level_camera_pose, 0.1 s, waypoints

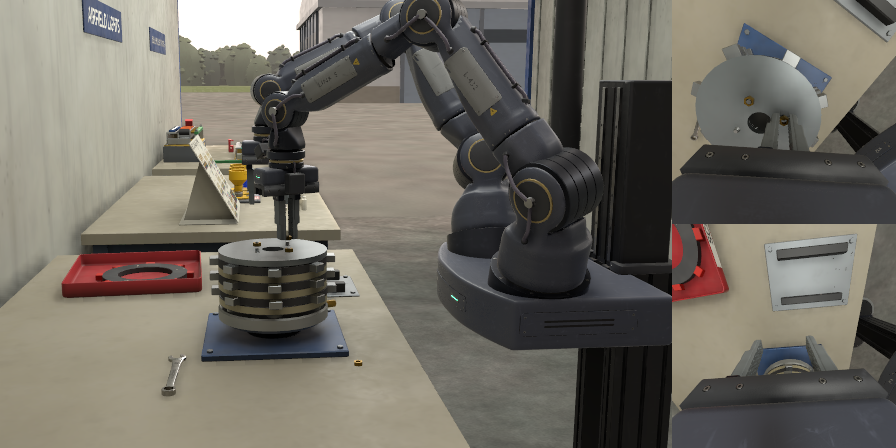R -140 247 1666, 0 100 0, 99 0 10, 62. L -90 279 1450, 1 100 0, 87 -1 49, 12. Base. Camera 1289, 0 18 98, 100 0 0
R465562666500600500599500510062 L478570612501600500587499549012 B500500500

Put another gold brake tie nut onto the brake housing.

R465562666500600500599500511062 L478570612500600500587499549009
